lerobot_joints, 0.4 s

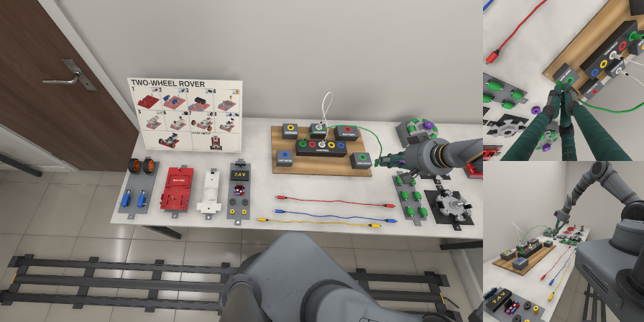R joints 55 -76 41 94 23 35 -58, 583 118 127, 19 36 -91, -70 70 13, 8. Torso joints 767. Base. Camera -17 215 781, 31 34 -89, 74 -68 0
{"j1.pos": 55.4, "j2.pos": -76.0, "j3.pos": 40.9, "j4.pos": 94.4, "j5.pos": 23.1, "j6.pos": 35.1, "j7.pos": -58.0, "grip.pos": 7, "t1.pos": 766.9, "forward.pos": 0.0, "left.pos": 0.0, "turn_left.pos": 0.0}

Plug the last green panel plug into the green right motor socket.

{"j1.pos": 69.0, "j2.pos": -85.8, "j3.pos": 49.8, "j4.pos": 86.7, "j5.pos": 52.3, "j6.pos": 37.5, "j7.pos": -82.1, "grip.pos": 0, "t1.pos": 766.9, "forward.pos": -0.1, "left.pos": 0.1, "turn_left.pos": 0.0}
